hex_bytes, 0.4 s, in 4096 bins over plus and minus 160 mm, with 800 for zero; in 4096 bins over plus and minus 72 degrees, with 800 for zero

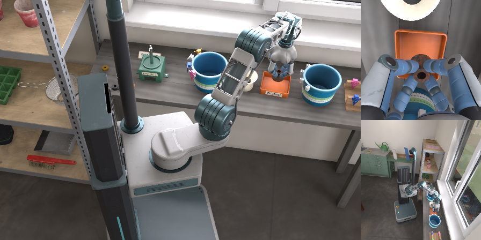R 399 1401 1351, 0 100 0, 82 0 58, 19, tips 0 -18 156, 19 0 156, 0 20 157, -19 0 157. Base. Camera 1494, -1 79 62, 100 1 0

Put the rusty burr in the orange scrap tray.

8017E8869800800800F84800800800800800800800800800800800800800800800
